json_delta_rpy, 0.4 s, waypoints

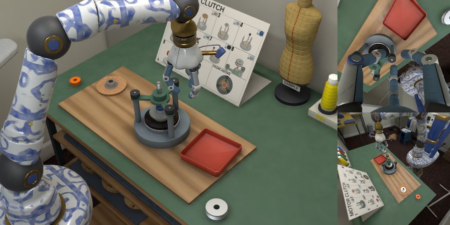R 521 -120 1024, -1 0 -100, -97 -23 1, 35, tips 0 -27 146, 22 13 146, -22 13 146. Base. Camera -227 -881 1872, 50 56 -66, 71 -70 -5

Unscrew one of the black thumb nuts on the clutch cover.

{"arm": {"position": {"x": 57.7, "y": 103.0, "z": -11.6}, "rotation": {"roll": 0.5, "pitch": -0.6, "yaw": 5.9}, "grip": 0.26, "thumb": {"thumb_x": 0.0, "thumb_y": -0.2, "thumb_z": 0.3}, "index": {"index_x": 1.7, "index_y": 0.8, "index_z": 0.4}, "middle": {"middle_x": -1.2, "middle_y": 0.8, "middle_z": 0.5}}, "base": {"forward": -0.2, "left": 0.1, "turn_left": 0.0}}
